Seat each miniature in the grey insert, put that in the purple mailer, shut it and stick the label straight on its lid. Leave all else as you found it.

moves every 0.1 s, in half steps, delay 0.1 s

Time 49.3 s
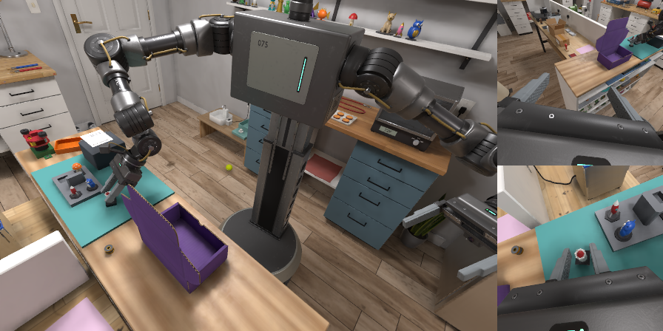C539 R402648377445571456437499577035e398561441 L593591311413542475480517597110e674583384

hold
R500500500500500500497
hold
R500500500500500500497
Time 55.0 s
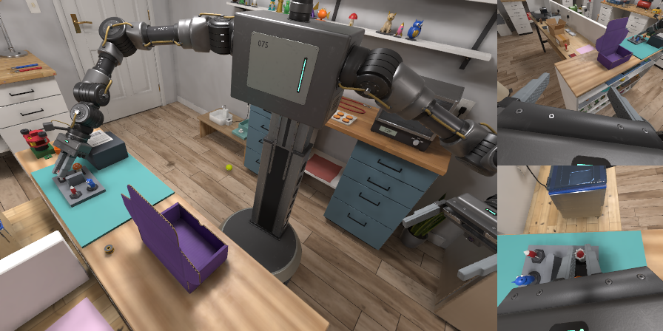C539 R354647396466570438412499548019e387558488 L593591311413542475480517597110e674583384

hold
hold
R500500500
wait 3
R500500500500500500512
hold
hold
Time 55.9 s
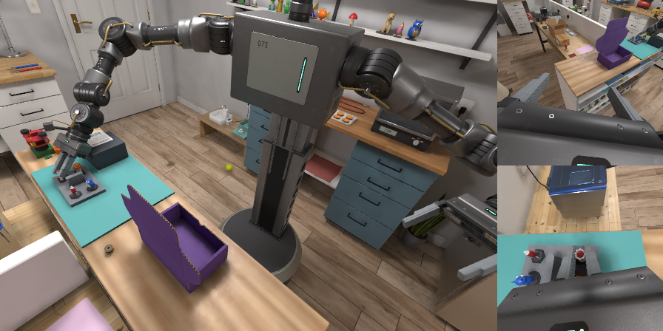C539 R354647396466570438412499548021e387558488 L593591311413542475480517597110e674583384

hold
hold
R500494503
R503484506501500499500
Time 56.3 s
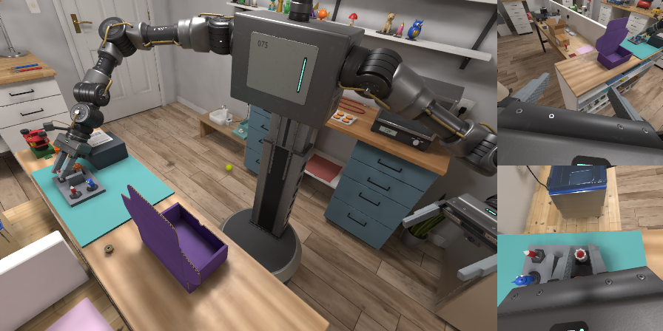C539 R354647397466570438412499548031e387558488 L593591311413542475480517597110e674583384

R511470506501504499500
R524456504501508499500
R544456499503516497500
R561468493506526494500
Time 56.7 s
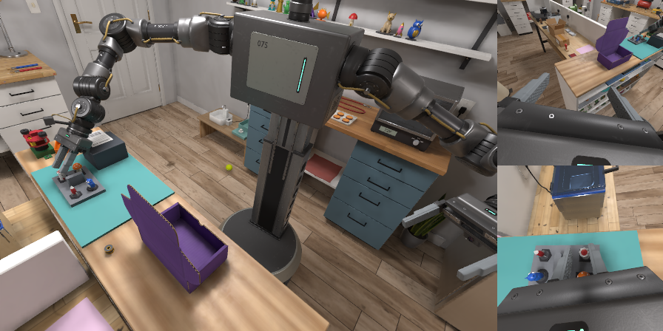C539 R360639397462572442416500554031e387554491 L593591311413542475480517597110e674583384

R565482486506528494500
R552490485506524497500
R533496490504516499500
R516498496
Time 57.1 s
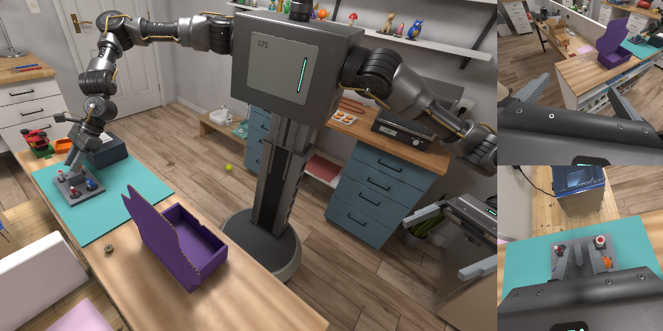C539 R369637395456574449424500565031e387553485 L593591311413542475480517597110e674583384

R507500501
R501500501500502500500
hold
hold
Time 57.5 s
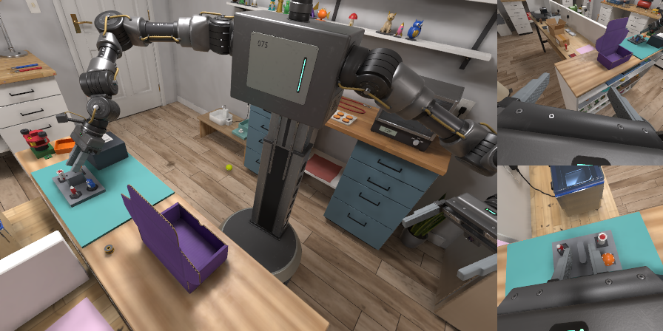C539 R369637395456574450425500566031e387552484 L593591311413542475480517597110e674583384

hold
hold
hold
hold
R500502500
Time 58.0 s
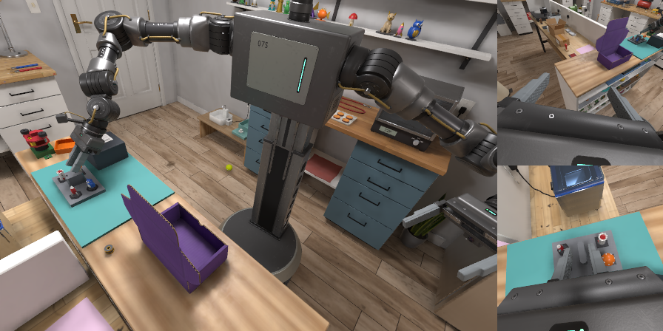C539 R369637395456574450425500566031e387553484 L593591311413542475480517597110e674583384

R499510499
R499520496
R497534494
R496542493e502516479
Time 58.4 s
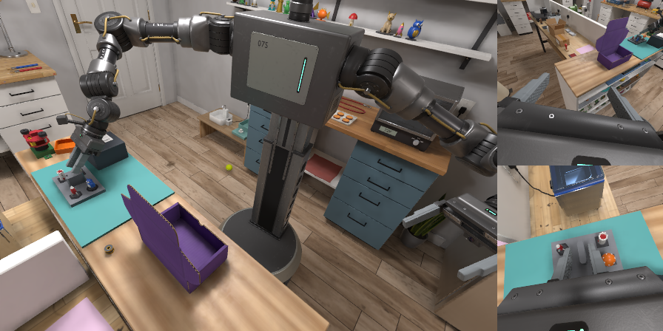C539 R369639395456574450425500566031e387554483 L593591311413542475480517597110e674583384

R494544494
R494538494
R496528496
R500518497
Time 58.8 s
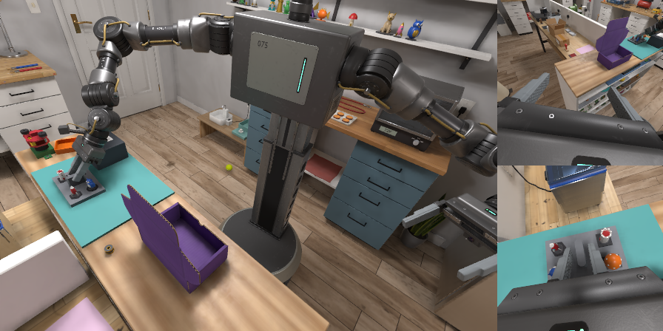C539 R368647393456575450425500566031e387558479 L593591311413542475480517597110e674583384

hold
hold
hold
R500500500500500500469
hold
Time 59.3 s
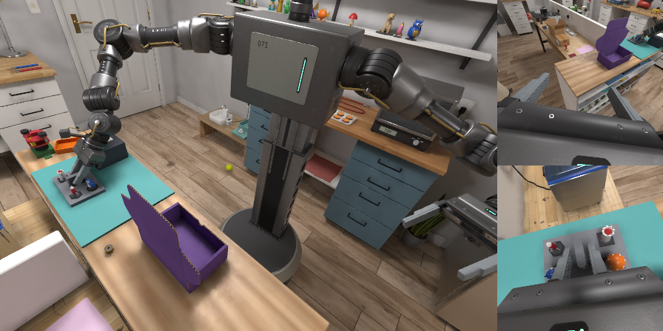C539 R368649393456574450425500566031e387558479 L593591311413542475480517597110e674583384

hold
hold
hold
hold
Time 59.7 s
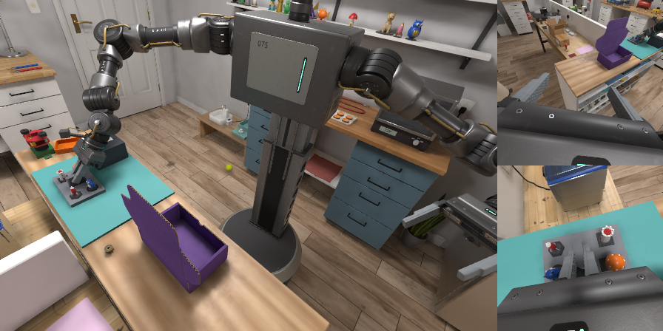C539 R368649393455574450425500566014e387558479 L593591311413542475480517597110e674583384

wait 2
R500490500 L484508499503504503460
R503476500 L463518497506508506460
R507452496 L434532495510512507460
R517434489 L410542494513518510460
R541426473 L394546495514522511460
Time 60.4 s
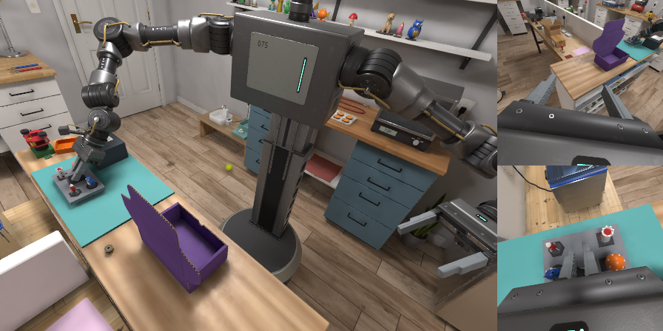C539 R369643393456574450425500566014e387555481 L584595310410539482486512598071e671582377

R565430464e499464462 L391544495514522511464
R586442462e503466443 L391540498514522509500e451500419
R596454472e506470435 L393536499513522507500e437518419
R609464485e509476427 L390532502511524506500e420538422
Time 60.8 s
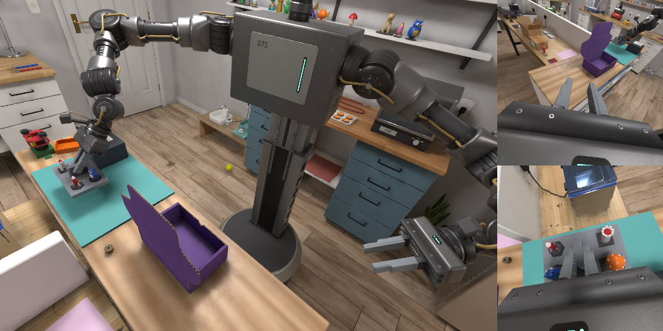C539 R382631387456574450425500566014e387548472 L563604309406534500500502600028e662582361

R617472494e516476408 L385528506510526504500
R622480495500498500500e523476387 L383524509508526503500
R622486492e543472362 L384520508506526500500
R620492482e572452328 L391520504500526494500
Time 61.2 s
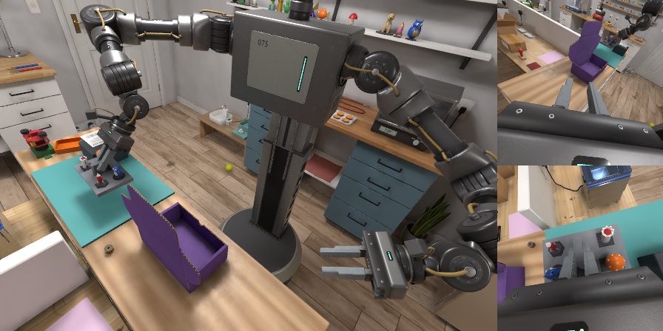C539 R404626386456574449425500566014e392544453 L541609311407531518517496598028e643591347

R618494471e604432307 L401512494494528489500
R611498455e633422310 L411510487489528480500
R604500443e644436338 L419504481485526476500e387436420
R598500431e642452368 L422502478480526474500e389414424
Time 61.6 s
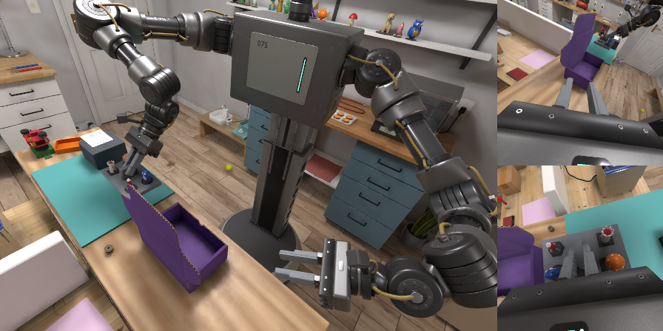C539 R426625379456574449424500565014e414532418 L522612309414540533535497594028e620586332

R595502428e624478400 L424502477479526473500e384402434
R594504424e606498423 L422504478479528473500e370398446
R591506421e592512440 L422504478480526472500e359394460
R588508418e587516448 L425504478480526474500e349394475
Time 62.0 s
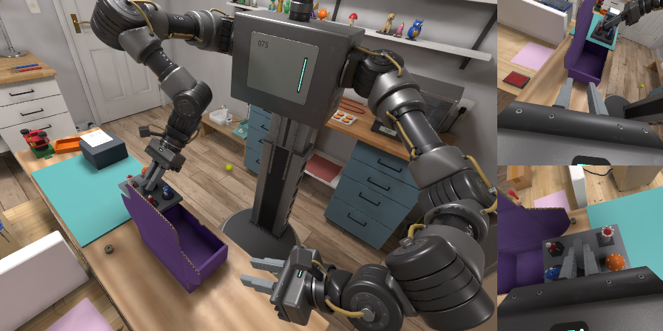C539 R444626365456574450425500566014e436530402 L507613305429558541551501586028e595566321

R587508417e584520457 L432504477482524476500e340396495
R585512418e581524462 L444502480483520480500e356414511
R581512423 L459500484486514483500e385436518
R567512437 L477500491e436466512
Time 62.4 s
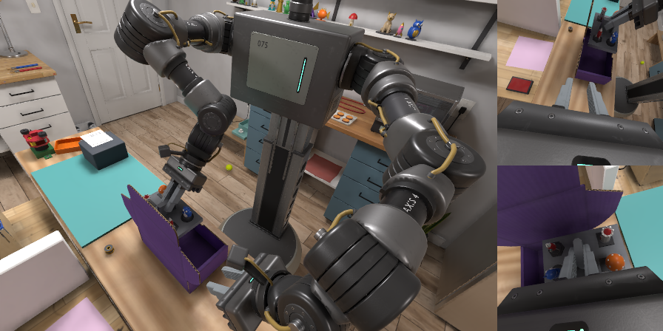C539 R460628349456575450425500566014e452534394 L495613300445571544564502577028e568550321

R550508454 L490500496496504496500e473482507
R527504473
R513502487
hold
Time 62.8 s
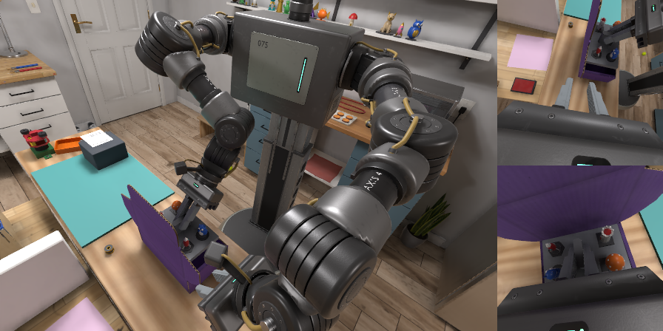C539 R469630340456574450425500566014e458537392 L493613299449574543566502575028e565547322

hold
hold
hold
hold
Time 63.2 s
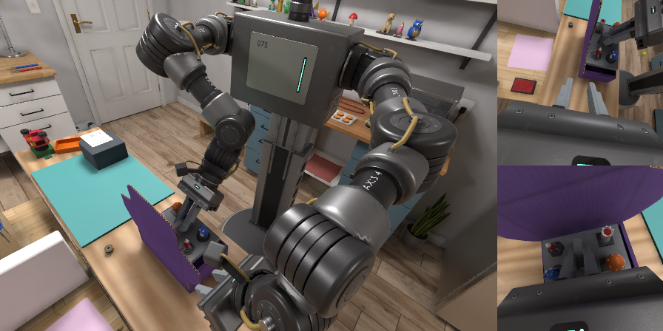C539 R469630340456574450425500566014e458537392 L493613300449574543566502575028e565547322

R497508500
R493520499500498500500
R492540497
R493556496e489554500 Le501500501
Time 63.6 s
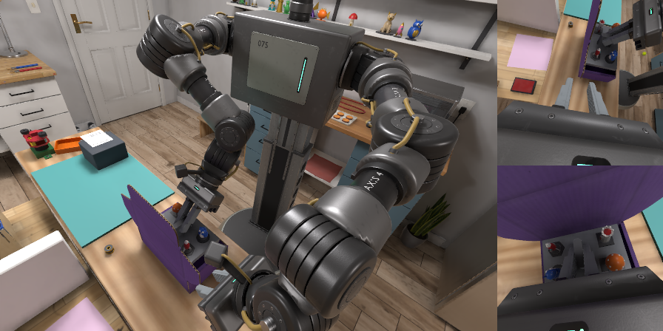C539 R468632340456574449424500565014e458540392 L493613299449574543566502575028e565547322

R496568499e487572501
R496568499e483578506
R497558500e486572508
R499544499e490552507
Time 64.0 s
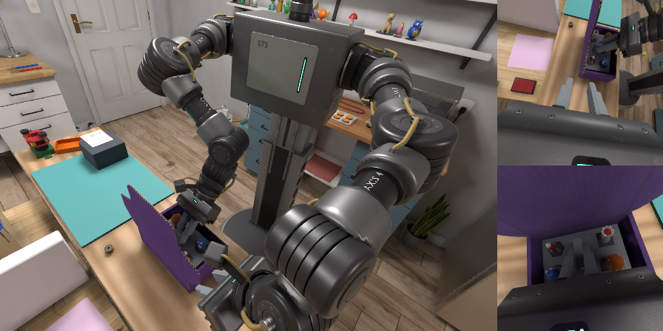C539 R467646339456575450424500565014e455554392 L493613299449574543566502575028e565547322

R500528500
R500516500
hold
hold
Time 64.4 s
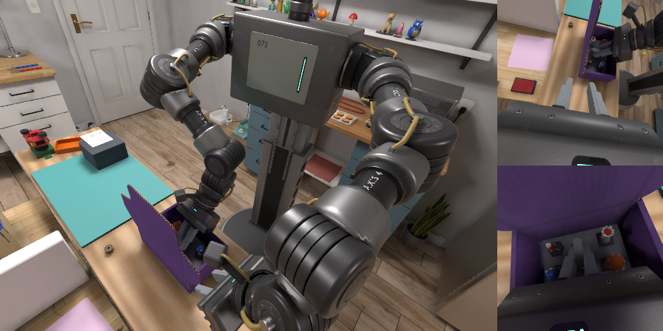C539 R467650339456574449424500565014e455558393 L493613300449574543566502575028e565547322

hold
R500500500
L500500500
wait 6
R500500500500500500515
hold
hold
hold
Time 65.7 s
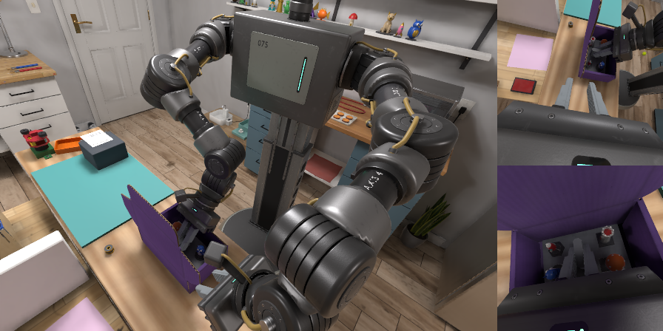C539 R467650339456574449424500565026e455558393 L493613299449574543566502575028e565547322

hold
R501492501
R501482504
R503462506
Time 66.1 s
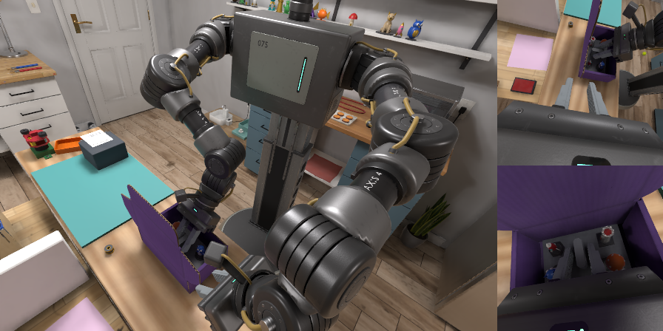C539 R467648339456574449424500565029e455557393 L493613299449574543566502575028e565547322

R506438509
R510420513500498500500
R508412517500494500500e497416497
R496424518500484500500e482408507
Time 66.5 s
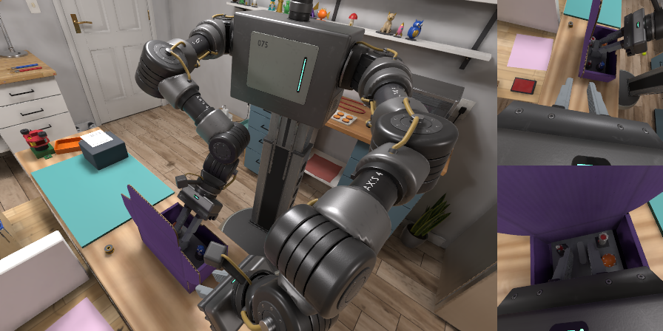C539 R469635341458574448423500564029e453546393 L493613299449574543566502575028e565547322

R479444515497474500500e445428524
R463466517497464500500e402462543
R455474514497460500500e382478557
R452480514497458500500
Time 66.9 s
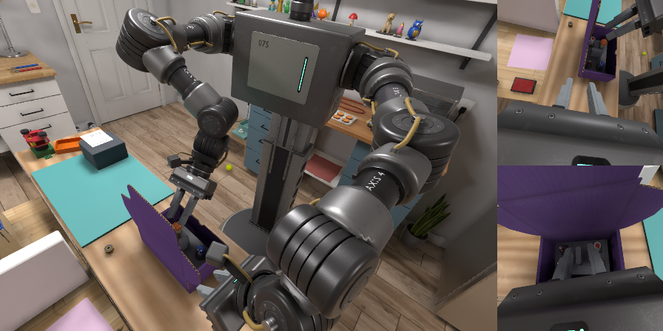C539 R463627344469573439411501546029e439536399 L493613299449574543566502575028e565547322

R455478514496458499500
R459476521496458499500
R462474527496456499500
R463474531496456499500
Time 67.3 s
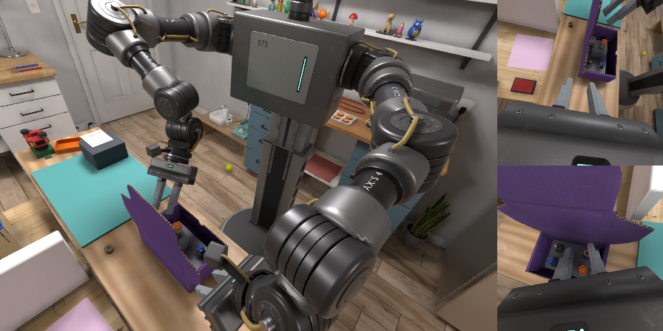C539 R455622348487572432402502520029e416534416 L493613299449574543566502575028e565547322

R462472532496456499500
R462472535494456497500
R463472534493456499500
R463474534493456499500
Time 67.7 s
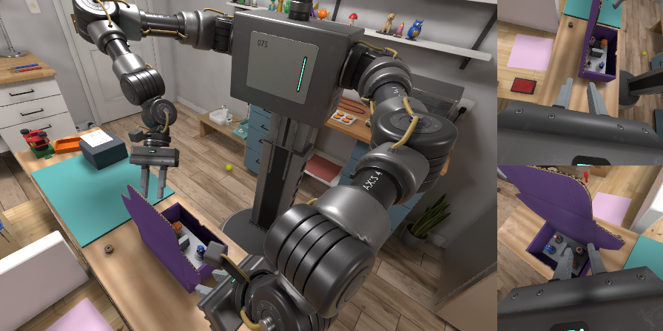C539 R448617355508570429400503492029e399535438 L493613300449574543566502575028e565547322

R462474532494456500500
R460478531496456499500
R460484525496456499500
R456492515496458499500 L499502501
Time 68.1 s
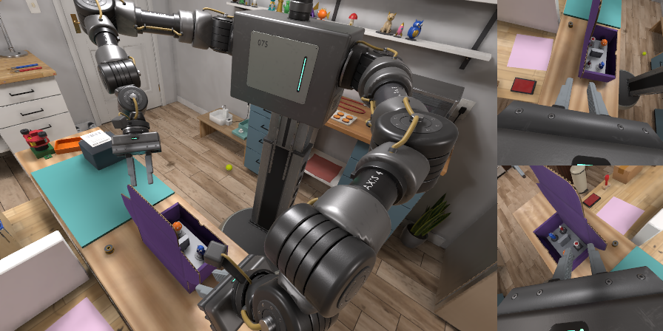C539 R441613361529568432407502463029e392535455 L493613300449574543566502575028e565547322

R452500505496458499500 L499506504501500499500
R449506497497458500500e496518510 L496510507
R449508494497456500500e500524497 L493514513501498499500e513510499
R453512493497460500500 L493516513501498499500e514510497
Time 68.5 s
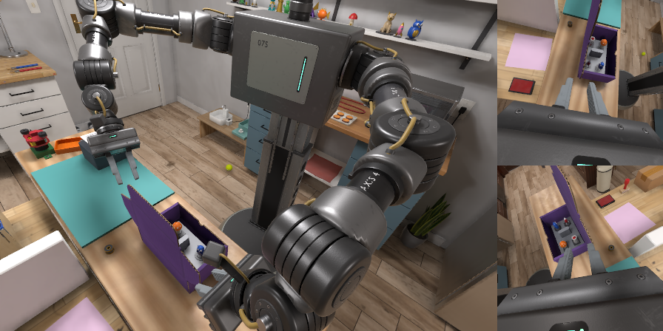C539 R431613361547566441421501438029e390538458 L492615301449574543566501575028e565548322

R459514490496464499500 L494512511e510508499
R477516489499474499500 L496508507e500506500
R494516486499484499500 Le501502499
R506514489 L500502503501500499500
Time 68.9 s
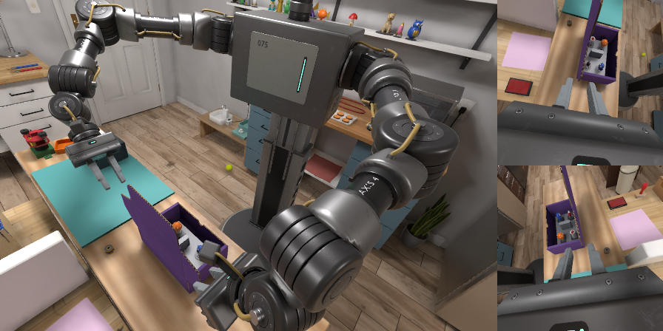C539 R425616358558565450435500424029e392541452 L491617303449574543565500576028e566549322

R506510494
L500498500
hold
hold
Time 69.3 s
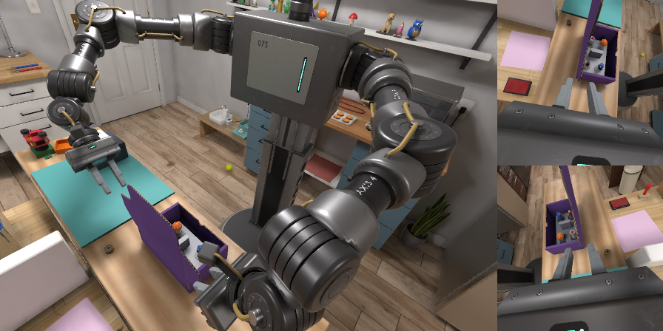C539 R426618358558564450435500424029e392542451 L491617303450574544565499576028e565549322

R501500499
hold
hold
hold
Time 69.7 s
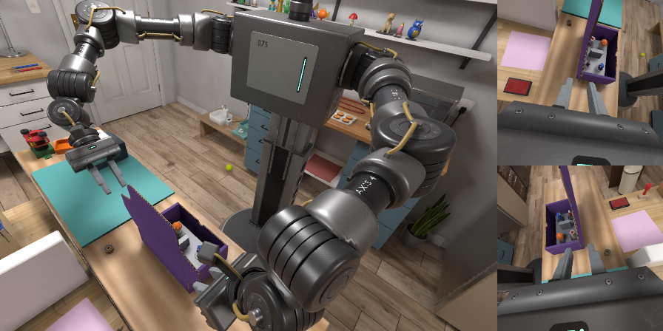C539 R426618358558564450435500424029e392542451 L491617302450574544565499576028e565549322

L500500503
R506504497 L494508506
R511512492 L490518510501498501500
R520522483 L482530515
R526528478 L476538521
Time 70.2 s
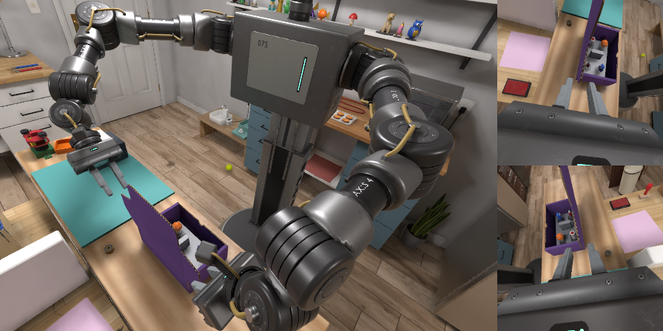C539 R429620356558564451435500424029e393543449 L489621305449574544565499576028e565552322

R528530478 L472540522
R527528479500498500500 L473538524
R521522485 L479530518
R516514487500500500500 L486520514
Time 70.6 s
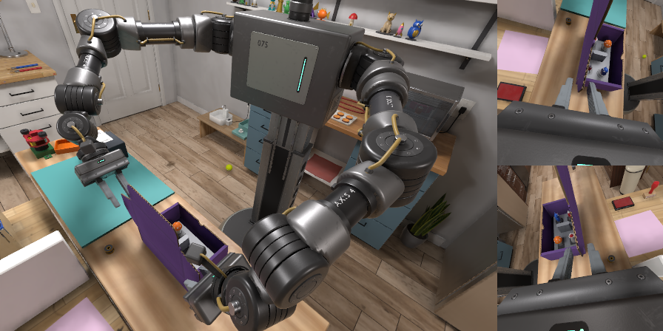C539 R434625352559564451436500423029e395547443 L484628309449574544565499576028e562557323

R506508494 L494510506
hold
hold
R501498501500500500493 L500498500500500500493
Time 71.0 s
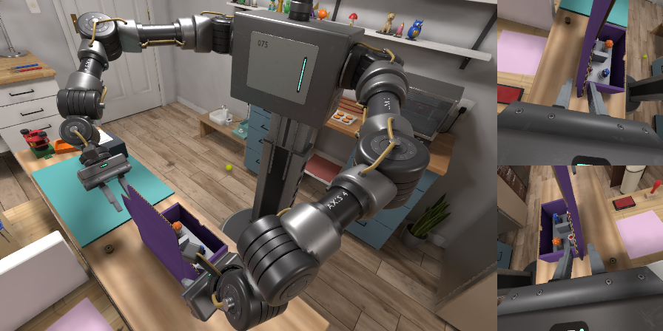C539 R434626351559564451435501424029e396548443 L483628309449574544565500576028e562558324

hold
hold
R500500500500500500493 L500500500500500500493
hold
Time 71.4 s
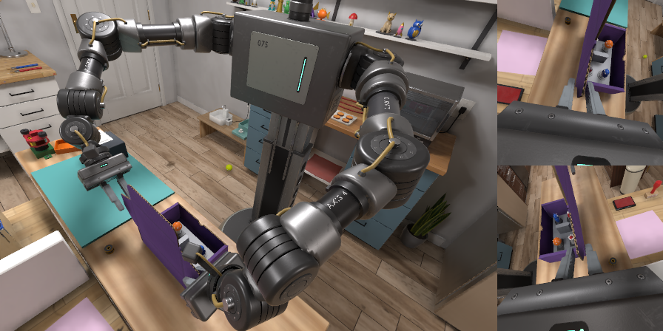C539 R434626351559565451435501424015e396548443 L483628309449574544565499576015e562558324

R500500500500500500495 L500500500500500500494
hold
R500500500500500500497 L501500501500500500497
hold
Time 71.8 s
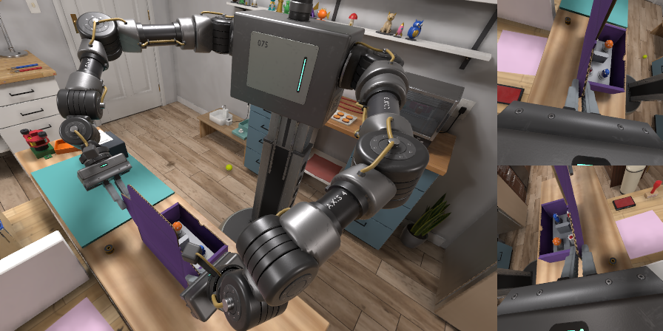C539 R434626351559564451435501424003e396548443 L483628309449574544565499576003e562558324

R501500501500500500497 L500500500500500500497
L500500500
hold
R500500500500500500504 L500500500500500500504
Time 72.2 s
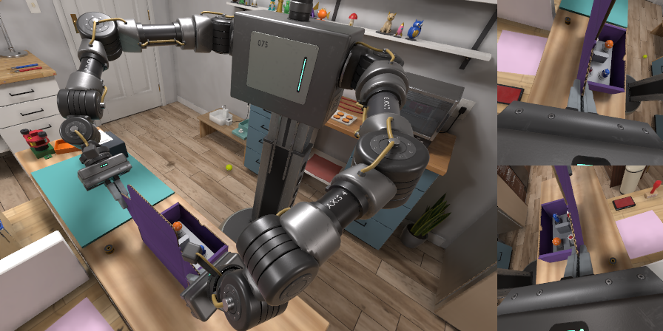C539 R434626351558564451435501424002e396548443 L483628309449574544565499576002e562558324

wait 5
R503500503500506500500 L500500503500494500500
R504500504500514500500 L501500504500486500500
R508500509500524500500 L501500507500478500500
R511500511500532500500 L501500507500470500500
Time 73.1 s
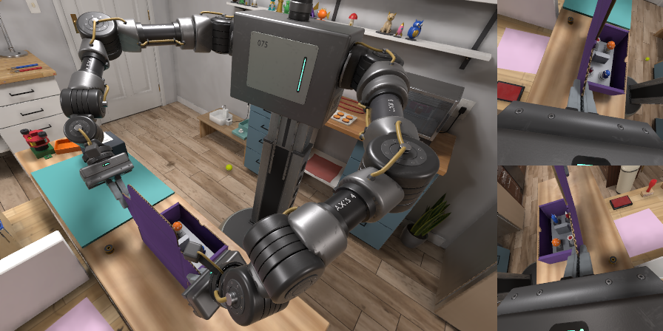C539 R435626352554565446429500430002e394548446 L484628310446574539558500581002e568560322

R513500513500538500500 L500500508500466503500
R513500513499540501500 L499500507500462503500
R514500511499540499500 L497500508500462503500
R516500510499540499500 L497500508501462501500
